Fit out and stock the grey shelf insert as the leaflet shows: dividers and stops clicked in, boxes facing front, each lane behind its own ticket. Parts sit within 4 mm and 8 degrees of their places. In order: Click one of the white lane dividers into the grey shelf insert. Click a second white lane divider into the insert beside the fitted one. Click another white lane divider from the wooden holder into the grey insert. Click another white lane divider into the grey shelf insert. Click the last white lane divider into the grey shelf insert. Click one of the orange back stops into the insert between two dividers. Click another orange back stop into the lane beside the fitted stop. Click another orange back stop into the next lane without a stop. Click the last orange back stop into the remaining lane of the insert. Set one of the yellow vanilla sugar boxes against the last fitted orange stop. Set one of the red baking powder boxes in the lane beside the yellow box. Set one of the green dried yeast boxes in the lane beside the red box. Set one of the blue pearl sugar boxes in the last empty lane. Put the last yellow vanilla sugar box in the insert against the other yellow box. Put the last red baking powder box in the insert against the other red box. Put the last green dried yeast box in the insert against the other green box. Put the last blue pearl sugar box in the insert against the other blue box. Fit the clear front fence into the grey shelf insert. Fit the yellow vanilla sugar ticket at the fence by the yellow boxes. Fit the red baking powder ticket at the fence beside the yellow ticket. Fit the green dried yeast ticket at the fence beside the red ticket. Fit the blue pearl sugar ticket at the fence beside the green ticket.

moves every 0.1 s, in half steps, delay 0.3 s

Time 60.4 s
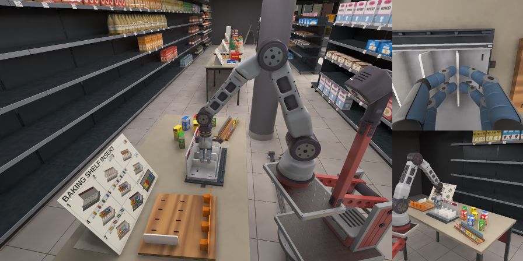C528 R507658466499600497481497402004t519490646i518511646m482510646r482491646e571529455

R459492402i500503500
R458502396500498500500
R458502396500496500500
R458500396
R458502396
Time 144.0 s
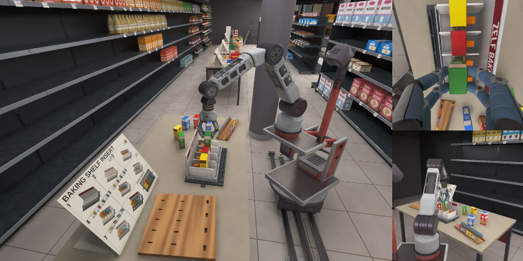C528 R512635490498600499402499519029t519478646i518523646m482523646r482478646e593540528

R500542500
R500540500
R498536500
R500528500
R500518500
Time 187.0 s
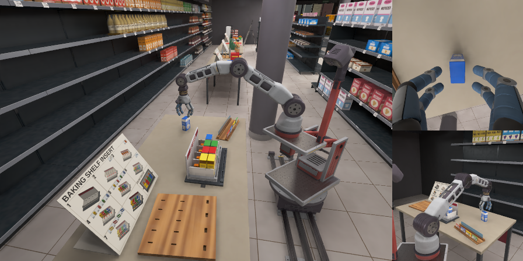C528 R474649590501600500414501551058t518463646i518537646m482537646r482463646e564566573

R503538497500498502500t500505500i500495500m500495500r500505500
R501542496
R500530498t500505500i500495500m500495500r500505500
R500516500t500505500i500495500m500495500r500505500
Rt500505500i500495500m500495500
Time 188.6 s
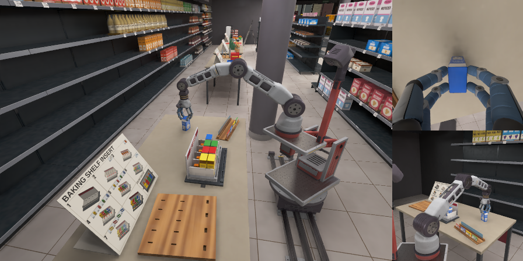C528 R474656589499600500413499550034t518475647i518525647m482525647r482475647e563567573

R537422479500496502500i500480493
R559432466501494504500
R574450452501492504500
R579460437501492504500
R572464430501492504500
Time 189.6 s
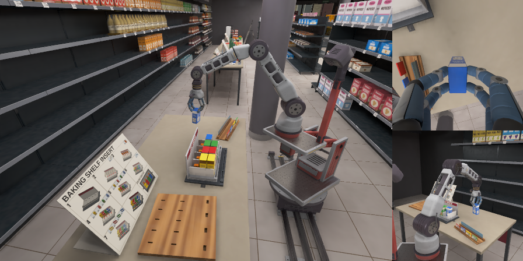C528 R497633571493600501409493542029t518478646i518523646m482523646r482477646e589538562

R557464414501490504500
R553464413501490504500
R551464413501490506500
R549466412501492506500
R548464410501492504500
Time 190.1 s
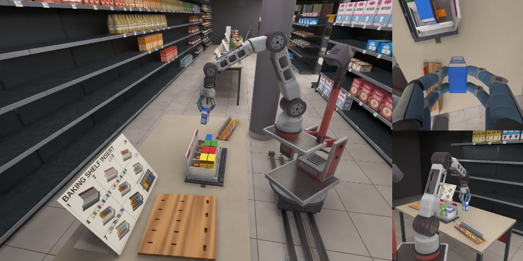C528 R512623548488599502407488533029t518478646i518523646m482523646r482477646e608527553

R544466407501490504500
R539468406501490504500
R526484405501492504500
R513508409502494502500
R506542434502494502500
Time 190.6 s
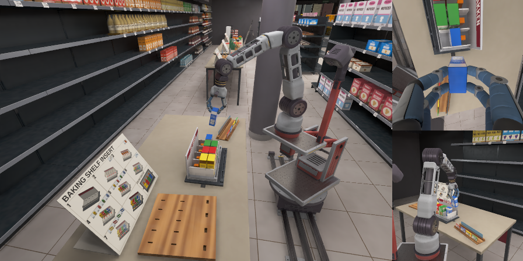C528 R525614525483598502405483525029t518478646i518523646m482523646r482477646e622522547

R503568460502494502500
R502576482500496502500
R500570490
R500556498
R500546498
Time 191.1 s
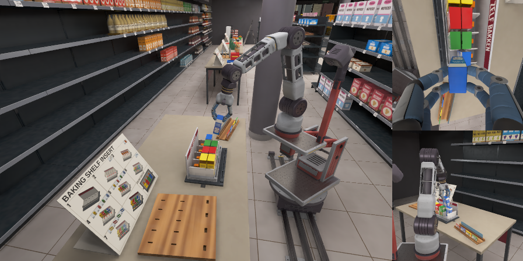C528 R530620505479598503404479519029t518478646i518523646m482523646r482477646e621524541

R502526500
hold
hold
hold
R496502501500498500500
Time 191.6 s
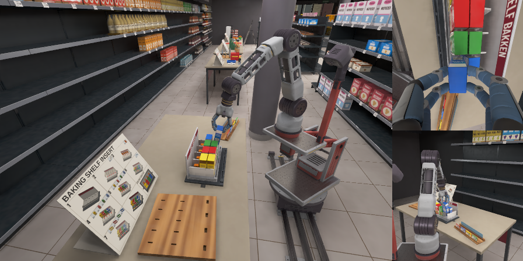C528 R530634504479598502404479518029t518478646i518523646m482523646r482477646e616526538

R492508500502496500500
R494518501
R498528500
R500538500
R498542500
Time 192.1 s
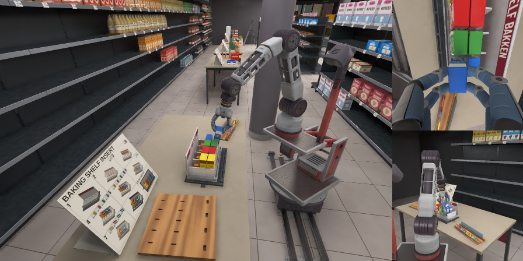C528 R529635504479598503404479517029t518478646i518523646m482523646r482477646e615526538

R498540500
R500536500
R500528500
R500518500
R500510500
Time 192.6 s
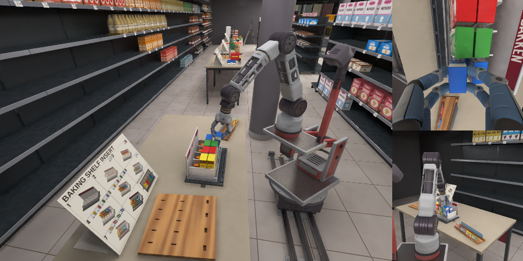C528 R528645504479598503404479517029t518478646i518523646m482523646r482477646e610528536

R500504500
hold
hold
Rt500511497i500484495m500485496r500514496
Rt500504499i500495499m500495499r500505499
R500498500t500499500i500501500m500501500r500499500
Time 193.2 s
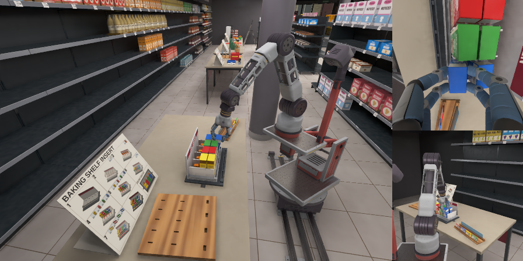C528 R528649504479598503404479517030t518478647i518524646m482523646r482477646e608530535

hold
R500498500t500499500
R500496500i500500499m500500499r500499500
R500492500t500497500i500502500m500502500r500497500
R498488500t500493500i500507500m500507500r500493500
R496484501
R493480503i500504500r500496500
R498472510
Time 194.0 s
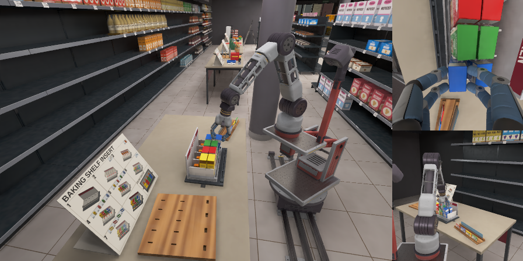C528 R528648504479598503404479517036t518474647i518526646m482526646r482473646e608529535

R503468523498502500500
R511482552498504498500
R518502578499506496500
R523514591497508493500
R527520596498508491500
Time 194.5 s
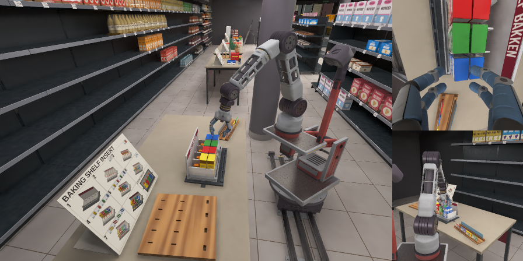C528 R528641507479598502404479518047t518469647i518531646m482531646r482469646e612527537

R524522599498508491500
R524522599498510491500
R524522597500510492500
R526522598500510492500
R524522599500510492500
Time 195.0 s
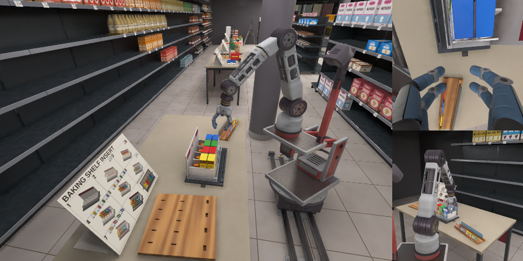C528 R534646532485599501404486525047t518469647i518531646m482531646r482469646e615525547

R524522599498510491500
R524522597500510492500
R525522595500510492500
R522522589500508492500
R519520582499508494500
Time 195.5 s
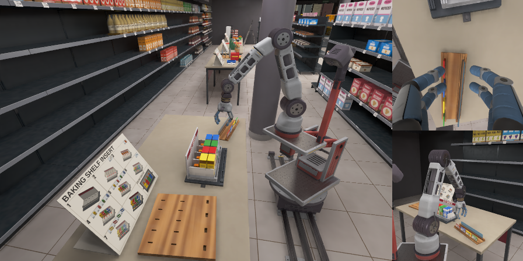C528 R540651559493600500406493534047t518469647i518531646m482531646r482469646e614525556

R517518571501506496500
R516518561501504496500
R513520546501504496500
R509522533
R504516517
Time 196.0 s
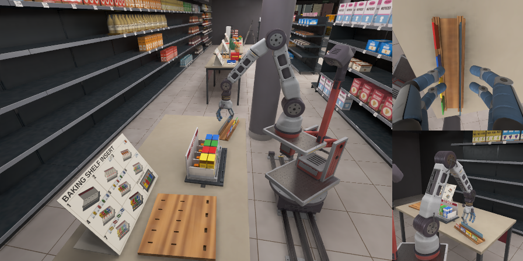C528 R545656579498600499408498540047t518469647i518531646m482531646r482469646e611526564

hold
hold
hold
hold
R498508500t500502500i500498500m500499500r500501500
R494518501500500502500t500505500i500495500m500496500r500504500
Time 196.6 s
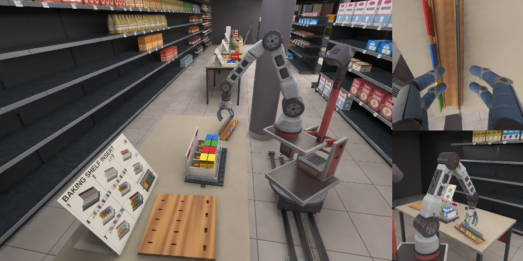C528 R547661586500600500409500541047t518469647i518531646m482531646r482469646e608528568

R496522501t500505500
R498518500t500505500i500495500m500496500r500504500
R500518500t500505500i500495500m500496500r500504500
R500516500t500505500i500495500m500496500r500504500
R500514500t500505500i500495500m500496500r500504500
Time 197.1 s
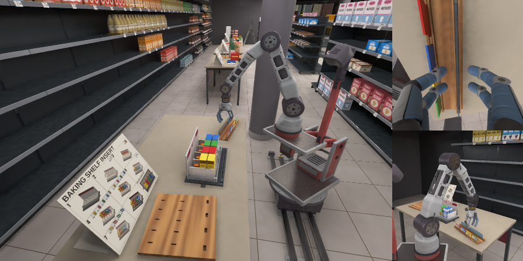C528 R547664586499600500409499541038t518473647i518527646m482528646r482472646e606529569

R500512500t500505500i500495500m500496500r500504500
R500510500t500505500i500495500m500496500r500504500
R500508500t500505500i500495500m500496500r500504500
R500506500t500505500i500495500m500496500r500504500
R500504500t500505500i500495500m500496500r500504500
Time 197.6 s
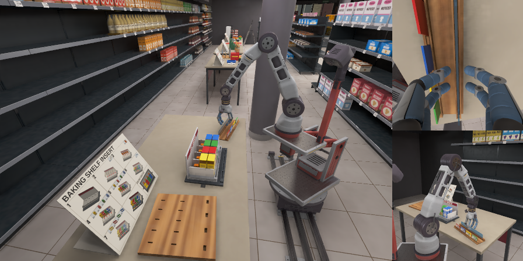C528 R547668586499600500409499541023t518481647i518520646m482523646r482477646e603531570

Rt500505500i500495500m500496500r500504500
Rt500505500i500495500m500496500r500504500
Rt500505500i500495500m500496500r500504500
Rt500505500i500495500m500496500r500504500
Rt500505500i500495500m500496500r500504500
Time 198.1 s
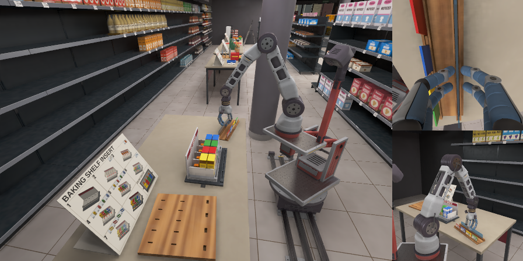C528 R547669586499600500409499541008t518489647i518513647m482517646r482483646e602531570

Rt500500499i500499500m500496501r500504501
Ri500500499m500496500r500504500
R500498500m500495500r500505500
R500480500m500495500r500506500
R503456497m500495500
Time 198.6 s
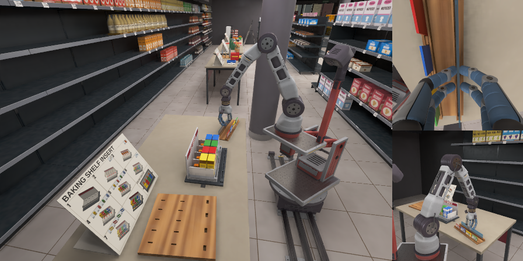C528 R547669586499600500409499541002t518492647i518510647m482512647r482488647e602531570

R511432486500498502500t500502499i500496499m500496498r500504498
R525424471501498504500t500507497i500488495m500488494r500511494
R544442446503498507500t500512494i500482491m500482490r500518490
R558470422502496509500t500513494i500482491m500481490r500519490
R553492405502494511500
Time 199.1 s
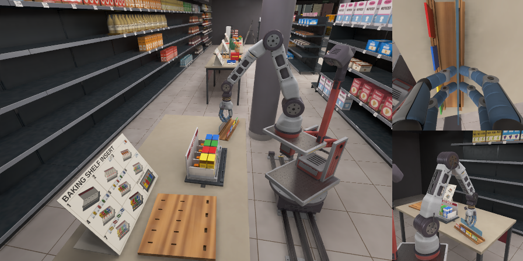C528 R548658584498600500409498541002t518492646i518509646m482509647r482492647e609528568

R537500395501494513500
R520504390501494513500
R509504390501492513500
R500506387503492513500
R494506386503494515500
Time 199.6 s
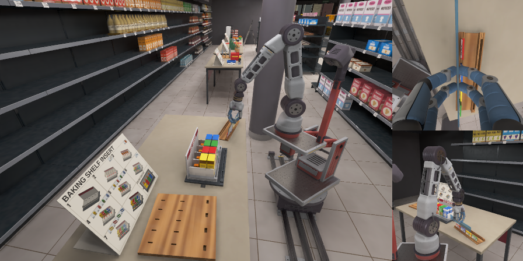C528 R559653564489599502408489537000t518493646i518508646m482508646r482493646e629521557

R487506387503494515500
R485506388503492515500
R481506388503492515500
R479508387503492515500
R475506388503492515500
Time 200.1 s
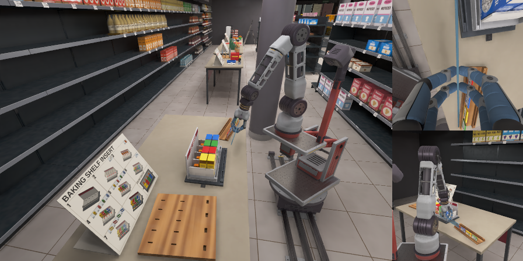C528 R559654532475597505408475530000t518493646i518508646m482508646r482493646e631520549

R471506389503494513500
R463506394503494513500
R456506399503494513500
R446504411501494513500
R438504425502494511500
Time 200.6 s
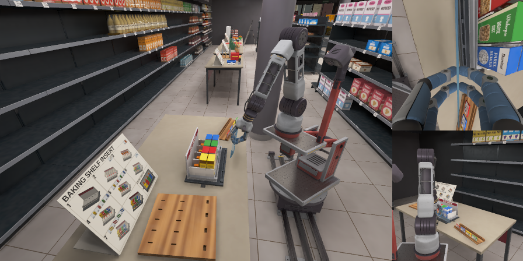C528 R552656502463593507410462523000t518493646i518508646m482508646r482493646e624524536

R436506443502496509500
R440508456502498509500
R449512469503498507500
R464514478501498504500
R480510488
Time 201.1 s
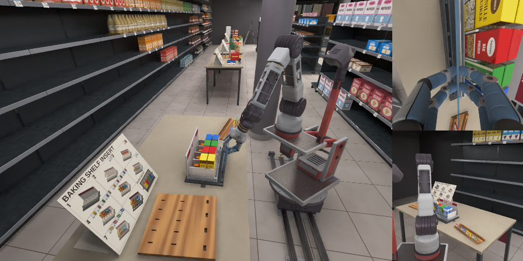C528 R539657483455589508413454518000t518493646i518508646m482508646r482493646e613531521

hold
Rt500512494i500482491m500482491r500517491
hold
R500502500
R500508502502500498500
R498514502505500497500
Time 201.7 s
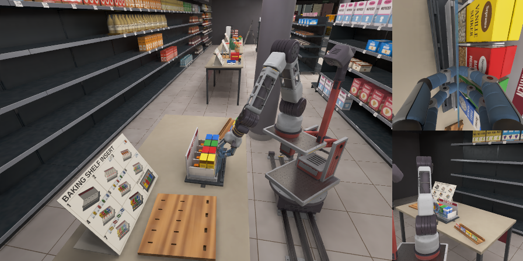C528 R530659478452587508414451517000t518493646i518508646m482508646r482493646e608536516

R498516502
R500514500
R500512500
R500512500
R498510502
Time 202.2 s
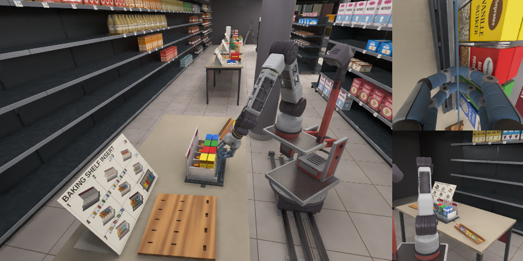C528 R530662478453588510414452516000t518493646i518508646m482508646r482493646e606537515

R498508502
R498506500
R498504500501500504500
R498504500503500513500
R500506500506500522500
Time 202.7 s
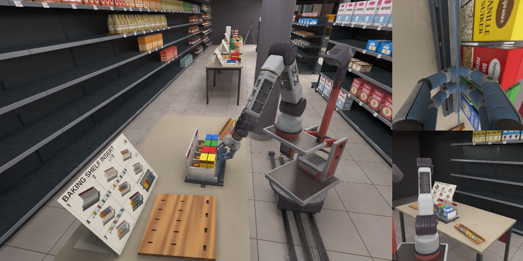C528 R530664478453588510414452516000t518494645i518508646m482508646r482493646e605538514

R500506500506500528500
R500506500504500529500t500512494r500516493
R498504500502500519500
R498502500502500509500
R496502499i500480490r500515493
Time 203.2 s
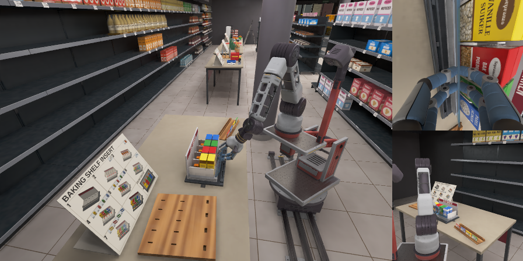C528 R530665478439578513423438514000t518494645i518508646m482508646r482493646e606539511

hold
R500500500500500500500
hold
hold
hold
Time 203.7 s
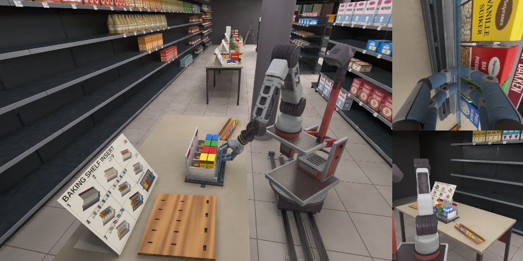C528 R530665478435575514427433514000t518494645i518509646m482508647r482493646e607540509

R500500500
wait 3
Rm500482491r500514494
R498502500500500508500t500505497i500490495m500491496r500507497
R496504499501500516500t500499500i500500501m500500501r500501500
R498506500502500521500i500501500m500501500r500499500
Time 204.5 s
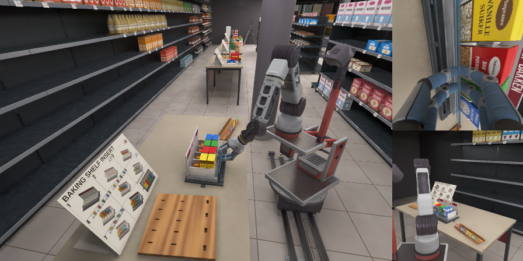C528 R530665478435575513427434514000t518494645i518509646m482508647r482493646e607540509

R498504500502500521500t500499500
R500498498501498516500t500499500i500500499m500499499r500498500
R500492498501498513500t500498500i500500499m500500499r500498500
R498488500t500496500i500503499m500503499r500496500
R498488502t500496500m500503499r500496500
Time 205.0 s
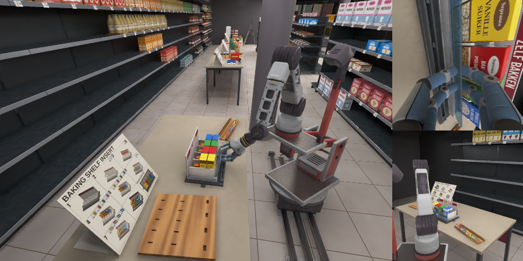C528 R529665478426566514436425513003t518493645i518511647m482511648r482492646e607542505

hold
Ri500501500m500502500
Rt500499501m500501500r500499500
Rt500499501
Rt500499501r500499501
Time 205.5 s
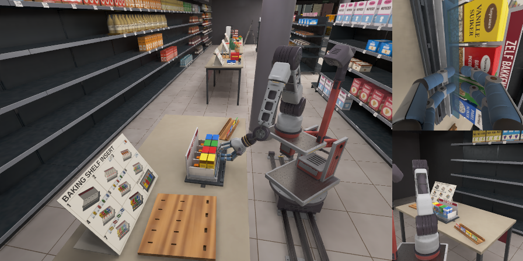C528 R529662478422561514440421512010t518488645i518514646m482514647r482488646e608542505

Rr500499501
Ri500501501
R500498500500500502500t500503500i500497500m500496500r500503500
R500496500t500501500i500498500m500497499r500503499
R498496500t500504498i500493497m500493497r500507497
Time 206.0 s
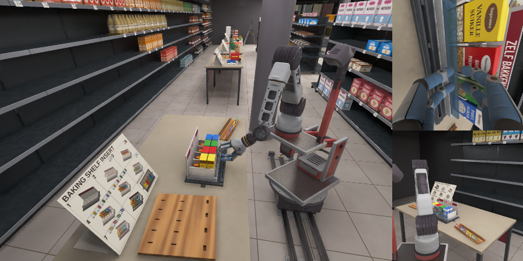C528 R529662478422561514440421512012t518486646i518514646m482514647r482486647e607542505

R494496501t500502500i500498500m500498500r500502500
R493498503t500502500i500498500m500498500r500502500
R496502501t500502499i500497499m500497499r500503499
R500500500t500499501i500501501m500501501r500499501
R504496499t500502500i500497499m500497499r500503499
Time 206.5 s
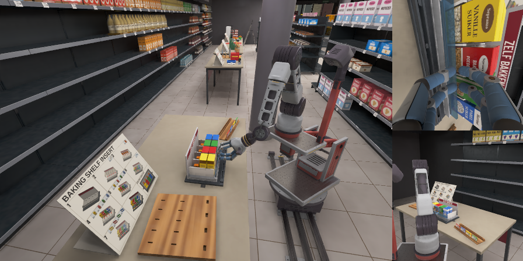C528 R528661479422561514440421512004t518490646i518510645m482510645r482491646e608541505

R507494497t500499501i500502501m500502501r500498501
R504498499i500501501m500502501r500498501
hold
hold
hold
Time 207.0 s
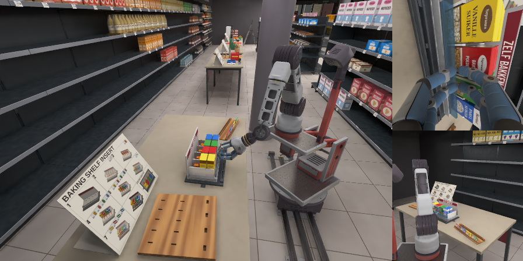C528 R529661478422561514440421512002t518491646i518509646m482508645r482492646e608541505

R496502501
R492504500
R492506500
R496504501
R498506502
R498510500
R498510500
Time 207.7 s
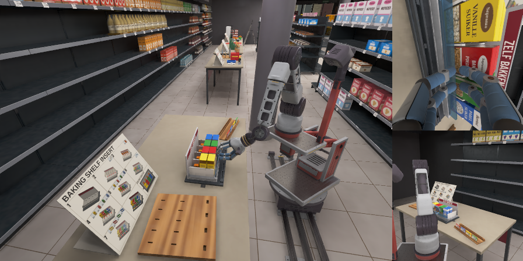C528 R528662479422561514440421512004t518490646i518511647m482510647r482490647e607542505

R500506500
R504500499
R509496498
hold
hold
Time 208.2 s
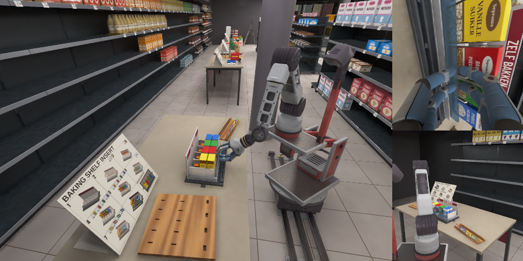C528 R527664479422561514441421512004t518490646i518511647m482510647r482490647e606543504

R500500500
hold
R500498500
R496494501
R494490501
R494494501
R496500501
